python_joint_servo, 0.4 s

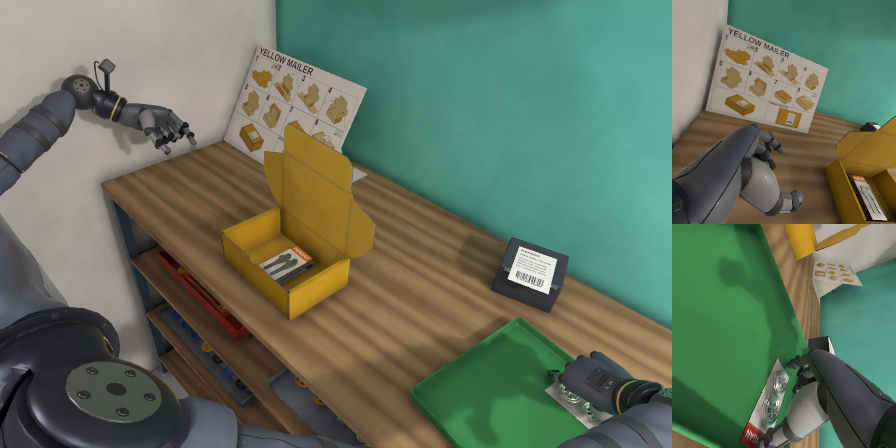R joints 53 41 -21 35 86 -72 -119, 668 -485 839, 49 -10 -86, 21 98 0, 71, tips 15 -12 123, 15 105 124, 6 43 74, -10 40 66, -21 39 60. L joints 11 54 16 85 97 -74 20, 529 431 988, 9 -83 -55, -98 -17 10, 38, tips 15 -11 124, 15 -83 126, 6 -44 74, -10 -40 66, -21 -39 60. Torso joints 677. Base. Camera 62 -438 1501, 61 51 -61, 67 -74 6
right.servo_j([0.921, 0.721, -0.364, 0.608, 1.495, -1.264, -2.077])
right.gripper.move(0.071)
right.move_thumb(0.015, -0.012, 0.123)
right.move_index(0.015, 0.105, 0.124)
right.move_middle(0.006, 0.043, 0.074)
right.move_ring(-0.010, 0.040, 0.066)
right.move_little(-0.021, 0.039, 0.060)
left.servo_j([0.199, 0.938, 0.285, 1.483, 1.688, -1.284, 0.354])
left.gripper.move(0.038)
left.move_thumb(0.015, -0.011, 0.124)
left.move_index(0.015, -0.083, 0.126)
left.move_middle(0.006, -0.044, 0.074)
left.move_ring(-0.010, -0.040, 0.066)
left.move_little(-0.021, -0.039, 0.060)
torso.move(0.677)
base.move(0.000, 0.000, 0.000)

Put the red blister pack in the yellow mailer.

right.servo_j([0.921, 0.722, -0.365, 0.610, 1.494, -1.264, -2.075])
right.gripper.move(0.057)
right.move_thumb(0.015, -0.002, 0.124)
right.move_index(0.015, 0.100, 0.125)
right.move_middle(0.006, 0.044, 0.074)
right.move_ring(-0.010, 0.041, 0.065)
left.move_middle(0.006, -0.043, 0.074)
left.move_ring(-0.011, -0.040, 0.066)
base.move(0.000, 0.000, 0.001)
